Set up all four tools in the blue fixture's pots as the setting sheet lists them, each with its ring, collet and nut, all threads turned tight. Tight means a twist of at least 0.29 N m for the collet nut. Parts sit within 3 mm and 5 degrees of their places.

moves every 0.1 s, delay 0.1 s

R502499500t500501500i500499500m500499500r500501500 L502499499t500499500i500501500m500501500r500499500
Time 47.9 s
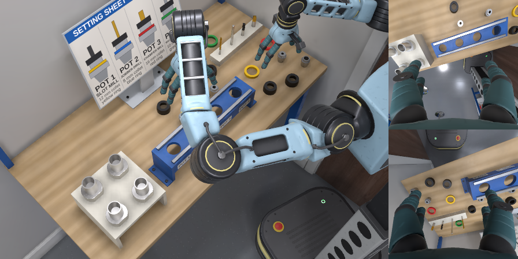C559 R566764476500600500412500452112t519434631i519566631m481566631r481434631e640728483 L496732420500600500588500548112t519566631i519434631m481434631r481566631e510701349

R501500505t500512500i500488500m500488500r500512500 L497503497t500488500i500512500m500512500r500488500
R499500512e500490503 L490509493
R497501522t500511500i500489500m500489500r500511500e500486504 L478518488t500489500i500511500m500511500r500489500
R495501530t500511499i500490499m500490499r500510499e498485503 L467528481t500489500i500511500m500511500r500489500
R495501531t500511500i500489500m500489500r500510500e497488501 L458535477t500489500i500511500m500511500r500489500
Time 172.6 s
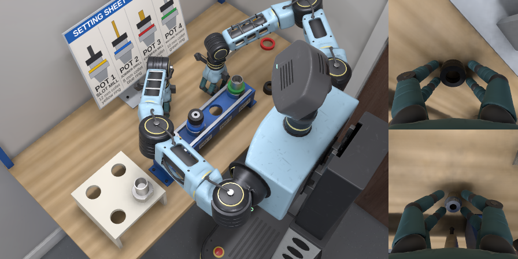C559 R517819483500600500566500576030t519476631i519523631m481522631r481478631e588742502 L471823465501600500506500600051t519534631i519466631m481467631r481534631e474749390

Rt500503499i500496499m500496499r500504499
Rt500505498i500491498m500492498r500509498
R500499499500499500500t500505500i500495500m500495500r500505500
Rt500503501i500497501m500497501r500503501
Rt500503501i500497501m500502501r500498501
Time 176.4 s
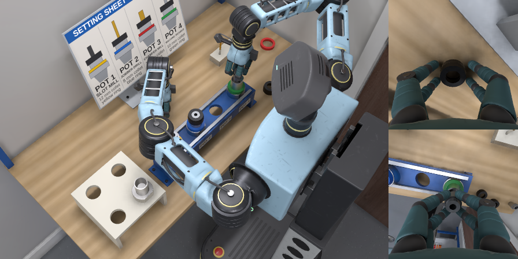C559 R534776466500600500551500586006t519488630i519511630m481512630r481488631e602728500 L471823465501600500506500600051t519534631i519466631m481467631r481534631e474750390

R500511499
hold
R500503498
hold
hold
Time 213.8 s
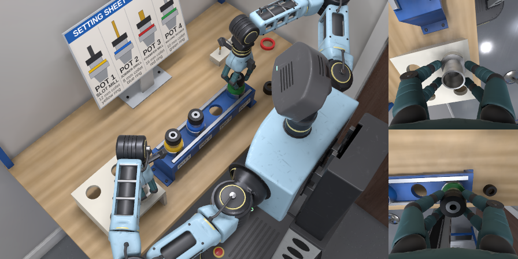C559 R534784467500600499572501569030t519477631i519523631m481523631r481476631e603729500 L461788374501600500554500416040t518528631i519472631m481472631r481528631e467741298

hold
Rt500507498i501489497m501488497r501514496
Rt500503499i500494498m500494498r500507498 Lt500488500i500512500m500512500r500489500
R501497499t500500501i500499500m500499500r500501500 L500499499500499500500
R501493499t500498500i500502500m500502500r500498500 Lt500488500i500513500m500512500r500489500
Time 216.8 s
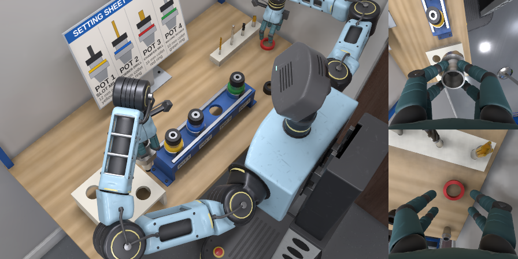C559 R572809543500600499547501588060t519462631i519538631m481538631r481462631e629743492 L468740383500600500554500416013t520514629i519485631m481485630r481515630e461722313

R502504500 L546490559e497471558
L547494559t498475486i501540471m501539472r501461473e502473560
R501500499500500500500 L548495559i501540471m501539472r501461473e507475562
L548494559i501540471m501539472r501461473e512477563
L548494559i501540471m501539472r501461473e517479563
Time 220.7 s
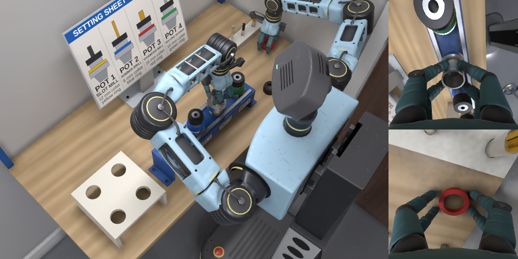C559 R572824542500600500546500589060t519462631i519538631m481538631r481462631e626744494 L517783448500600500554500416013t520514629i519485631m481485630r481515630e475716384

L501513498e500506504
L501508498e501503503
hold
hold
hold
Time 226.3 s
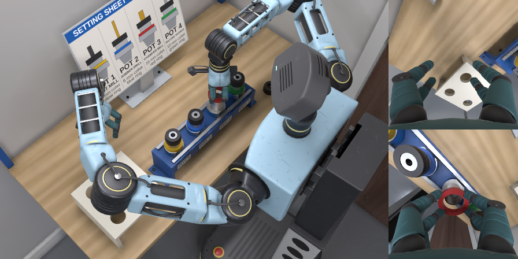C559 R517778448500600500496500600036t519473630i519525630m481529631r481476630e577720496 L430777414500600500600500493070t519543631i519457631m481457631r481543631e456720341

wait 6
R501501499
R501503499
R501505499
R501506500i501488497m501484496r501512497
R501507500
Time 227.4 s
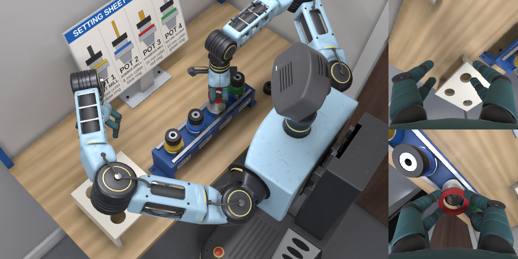C559 R517779448500600500496500600037t519473630i519526631m481529631r481475631e576720496 L430777414500600500600500493070t519543631i519457631m481457631r481543631e456720341

R501507500
R501507499i501487496m501484496r501514496
R501507499
R501507499t499509498i501485496m501484496r501514496e499498499
R501507500e499499499
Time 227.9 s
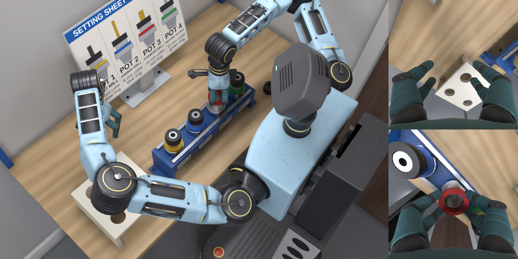C559 R517782448500600500495500600039t519473630i519528631m481529631r481473631e576721496 L430777414500600500600500493070t519543631i519457631m481457631r481543631e456720341

R501507500e499500500
R501507500e499503501
R501507500
R501507500
R501507500
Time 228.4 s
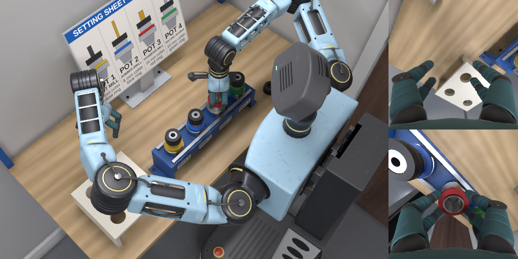C559 R517785448500600500496500600039t519473630i519528631m481529631r481473631e576722496 L430776414500600500600500493070t519543631i519457631m481457631r481543631e456720341

R501507499
R501507499
R501507499
R501507500
R501507500
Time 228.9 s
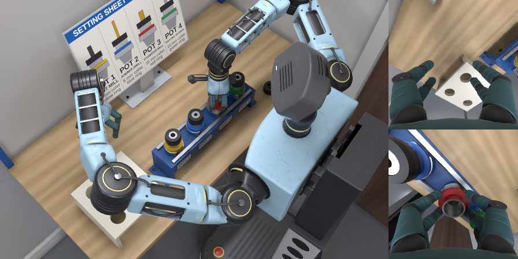C559 R517788448500600500496500600039t519473630i519528631m481529631r481473631e575723496 L430777414500600500600500493070t519543631i519457631m481457631r481543631e456720341

R501507500
R501507499
R501507499
R501507499
R501505500i501485496m501484496r501515496
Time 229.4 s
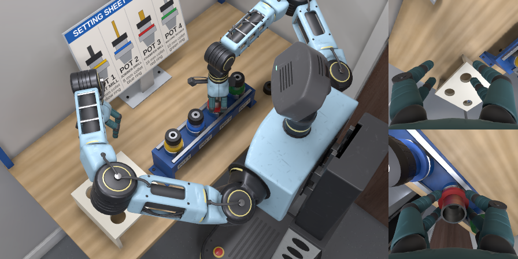C559 R517791448500600500496500600039t519473630i519528631m481529631r481473631e575724497 L430777414500600500600500493070t519543631i519457631m481457631r481543631e456720341

R501503500
hold
hold
R501500500t500505499i501491498m501491498r501508498
R501497500t500501500i500499500m500499500r500501500
R501491500t500498500i500502500m500502500r500498500
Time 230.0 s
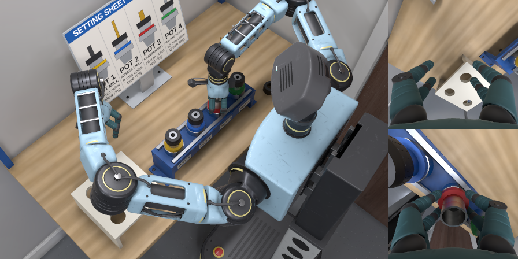C559 R517792448500600500496500600040t519473630i519528631m481529631r481473631e574725497 L430777414500600500600500493070t519543631i519457631m481457631r481543631e456720341

R501481500t500496500i500504500m500504500r500496500
R502465500t500492500i500508500m500508500r500491500
R505451502t499492500i500508500m500508500r500491500
R514445509i500505500m500504500r500494500
R524448517r500498500e535485502
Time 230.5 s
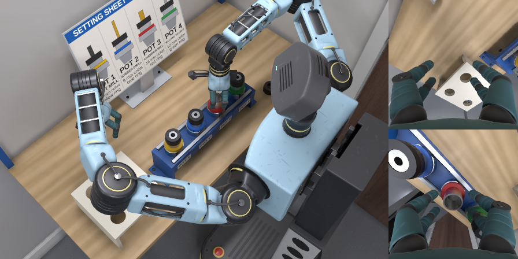C559 R518781448500600500495500600056t519464631i519537631m481537631r481464631e576722496 L430777414500600500600500493070t519543631i519457631m481457631r481543631e456720341

R537461528
R547475536
R554490541
R557502543501500499500
R557511543
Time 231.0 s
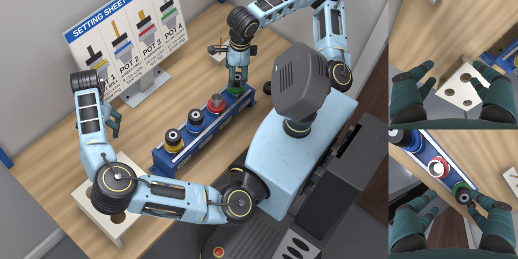C559 R533768461499600500495500600058t518463631i519537631m481537631r481463631e597721499 L431776414500600500600500493070t519543631i519457631m481457631r481543631e456720341

R557517542
R557521541
R556524541
R555526541
R555527541
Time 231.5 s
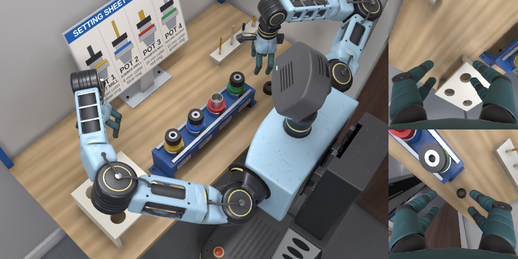C559 R555776478499600500495500600058t518463631i519537631m481537631r481463631e626737494 L431776414500600500600500493070t519543631i519457631m481457631r481543631e456720341

R555528540e549534457
R555529540e543532455
R554530539t500500501e537524455
R554530539e531515457
R555530540
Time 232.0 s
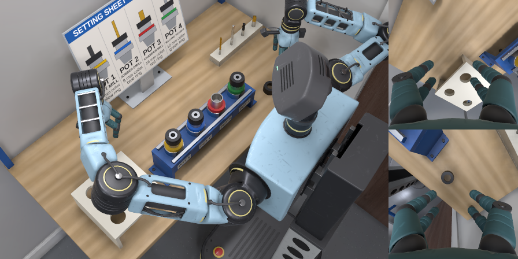C559 R576787495499600499495500600059t518463631i519537631m481537631r481463631e647750477 L431776414500600500600500493070t519543631i519457631m481457631r481543631e456720341

R555530540
R554531539
R552531538e511504477
R545529533
R537526527
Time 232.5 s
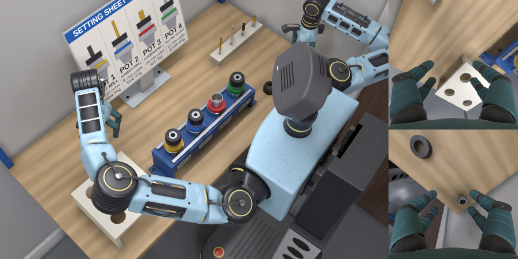C559 R597799511499600499495501600059t518463631i519537631m481537631r481463631e655753463 L431776414500600500600500493070t519543631i519457631m481457631r481543631e456720341

R526520518
R517514511
R510508505
R505504501
hold
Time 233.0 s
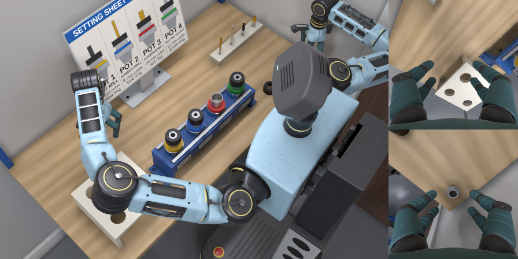C559 R605806517500600500495500600059t518463631i519537631m481537631r481463631e656753460 L431776414500600500600500493070t519543631i519457631m481457631r481543631e456720341

hold
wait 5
R499499498
hold
hold
R500499499
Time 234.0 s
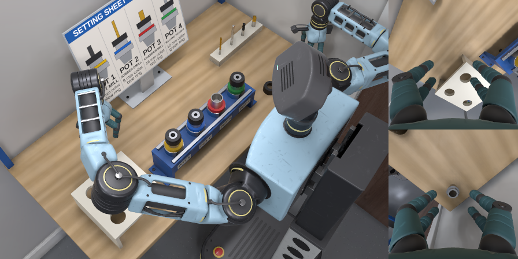C559 R605806517500600500495500600059t518463631i519537631m481537631r481463631e657753460 L431776414500600500600500493070t519543631i519457631m481457631r481543631e456720341

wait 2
R500509499t500512500i500488500m500488500r500512500
R500518499
R500527499t500511500i500488500m500488500r500512500
R500529498t500504499i500494499m500494499r500506499e499503501
R500525498t500503500i500497500m500497500r500503500
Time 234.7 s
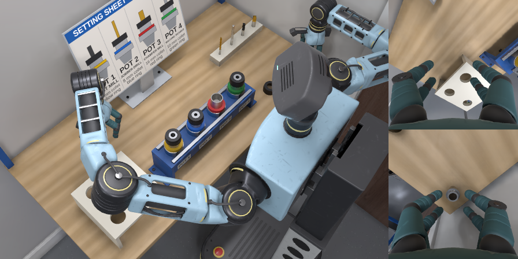C559 R605811517500600500495500600037t518474632i519527631m481527631r481473631e656753460 L431776414500600500600500493070t519543631i519457631m481457631r481543631e456720341

R500519498500500501500t500505499i500495499m500495499r500506499
R500511499t500501500i500501500m500500501r500501500
R500505499i500500501m500500501
R500501499500500500500m500501500
hold
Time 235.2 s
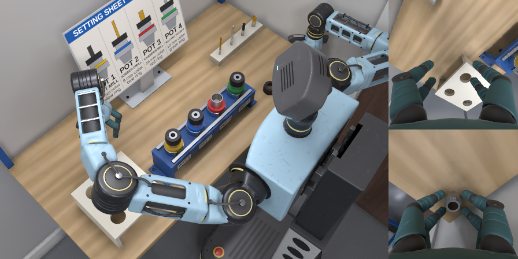C559 R605819517500600500496500600030t518477631i519524631m481523631r481478631e656753461 L431776414500600500600500493070t519543631i519457631m481457631r481543631e456720341

hold
Rt500506500i500493500m500494500r500506500
Rt500503500i500497499m500498500r500502500
R500500499500499500500t500505498i500492497m500493498r500507498
Rt500505500i500494500m500495500r500505500
R501499499500499500500i500496500
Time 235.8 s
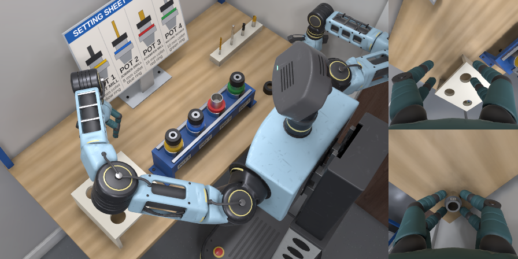C559 R605819517500600500495500600022t518481631i519519631m481520631r481481631e656753461 L431776414500600500600500493070t519543631i519457631m481457631r481543631e456720341

R501499499500499500500i500498501
Rt500504500i500496500m500497500r500504500
R500499499500499500500m500496500r500504500
Rt500503499i500496499m500496499r500504499
R500498499500499500500
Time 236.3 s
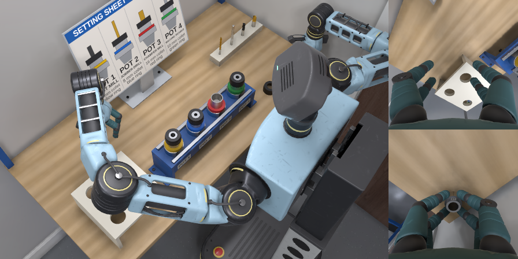C559 R605819517500600500494500600011t518487631i519514631m481514631r481486631e656753461 L431776414500600500600500493070t519543631i519457631m481457631r481543631e456720341

R500491498500500500500i500497498r500503498
R499481498500502500500
R496466495
R491452492e500501500
R482443485r500503499e498500505
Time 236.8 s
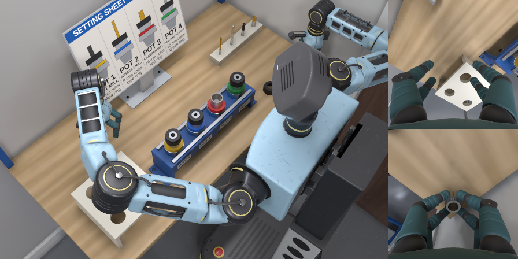C559 R604812517500600500495500600010t518487631i519513630m481514631r481486630e656753460 L431776414500600500600500493070t519543631i519457631m481457631r481543631e456720341

R475441479t500502499i500496499m500496498r500504499
R467444472r500505499e495490515
R461449468500500500500t500503499i500495498m500495498r500505498e494482519
R456456464e489479525
R452461461e484483531
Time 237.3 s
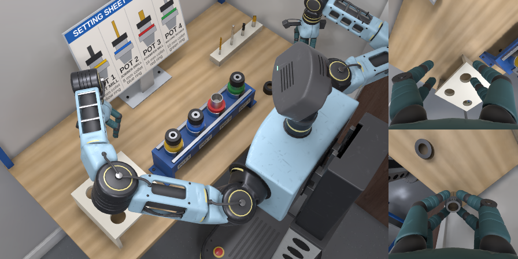C559 R593790508500600501495499600009t518487630i519513630m481513630r481487630e655751464 L431776414500600500600500493070t519543631i519457631m481457631r481543631e456720341

R450465459i500496499e477487537
R449468458t500502499
R448471457
R446474456
R446476456
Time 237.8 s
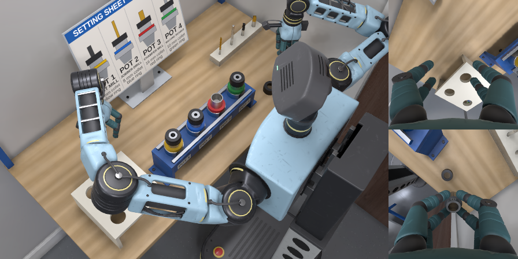C559 R573777492500600501495499600009t519488630i519513630m481513630r481487630e646745478 L431776414500600500600500493070t519543631i519457631m481457631r481543631e456720341

R445478455
R445480455
R445481454e430473534
R445483454
R445484454
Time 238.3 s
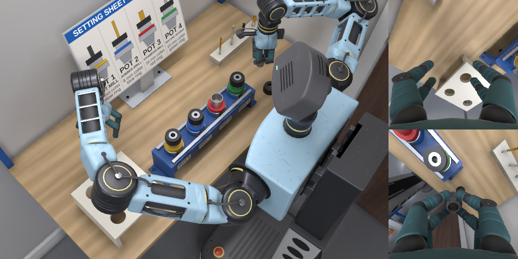C559 R550769475500600501495499600009t519488630i519513630m481513630r481487630e623736495 L431776414500600500600500493070t519543631i519457631m481457631r481543631e456720341

R444487454
R443490454
R444497454
R447504456e429484491
R456513463
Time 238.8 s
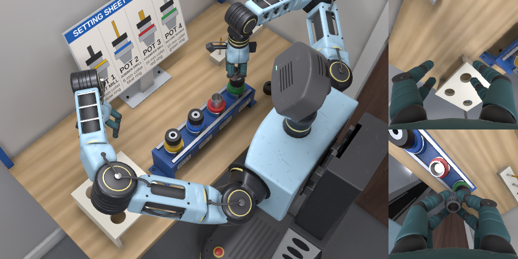C559 R528765457501600501495499600009t519488630i519513630m481513630r481487630e592726500 L430777414500600500600500493070t519543631i519457631m481457631r481543631e456720341

R468520472
R481520482
R490517490
hold
hold
